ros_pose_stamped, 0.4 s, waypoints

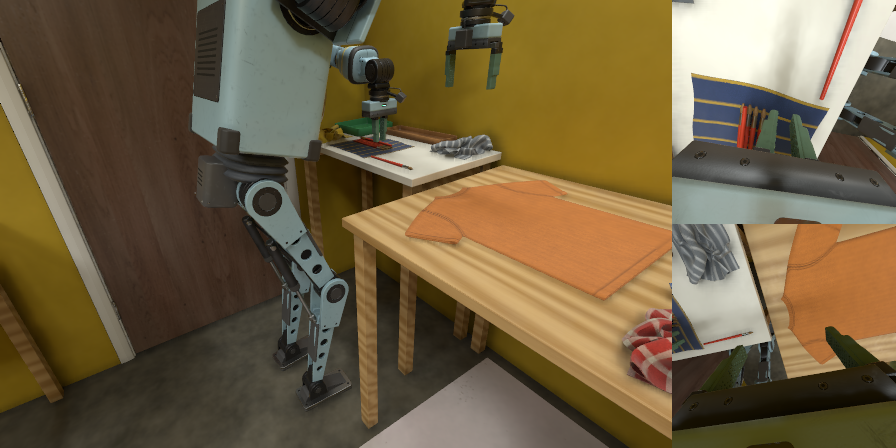R 376 -320 1038, 0 0 -100, 0 -100 0, 110. L 371 20 854, -1 0 -100, -100 0 1, 18. Base. Camera -375 -917 1127, 46 77 -44, 84 -53 -6
right_pose: {position: {x: 0.3758, y: -0.3197, z: 1.0377}, orientation: {x: 1.000, y: 0.000, z: 0.000, w: 0.000}}
right_gripper: {position: 0.1100}
left_pose: {position: {x: 0.3711, y: 0.0205, z: 0.8539}, orientation: {x: 0.708, y: -0.706, z: -0.003, w: 0.003}}
left_gripper: {position: 0.0183}
base: {forward: 0.0000, left: 0.0000, turn_left: 0.000}

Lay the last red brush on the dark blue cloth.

right_pose: {position: {x: 0.3757, y: -0.3198, z: 1.0377}, orientation: {x: 1.000, y: 0.000, z: 0.000, w: 0.000}}
left_pose: {position: {x: 0.3185, y: -0.0937, z: 0.8440}, orientation: {x: 0.714, y: -0.700, z: -0.003, w: 0.001}}
base: {forward: -0.0001, left: 0.0002, turn_left: 0.000}
